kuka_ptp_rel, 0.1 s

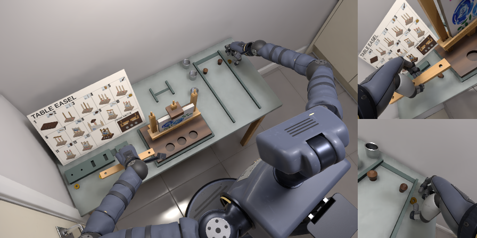R joints 40 55 -63 58 76 -24 15, 592 -478 31, 4 17 -98, 98 -21 0, 19, tips 16 23 106, 17 71 107, 6 44 74, -10 40 66, -21 39 59. L joints 89 59 -124 120 28 -48 75, 475 235 155, 0 8 -100, -96 26 2, 21, tips 16 -28 124, 23 -64 125, 6 -64 125, -10 -42 56, -22 -41 51. Torso joints 763. Base. Camera 105 339 1405, 28 -27 -92, -67 -74 1

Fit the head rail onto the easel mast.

R: GRIP(19.1)
L: PTP_REL {A1 1.47, A2 -1.61, A3 1.43, A4 2.21, A5 2.32, A6 -3.53, A7 0.32}
L: GRIP(5.7)
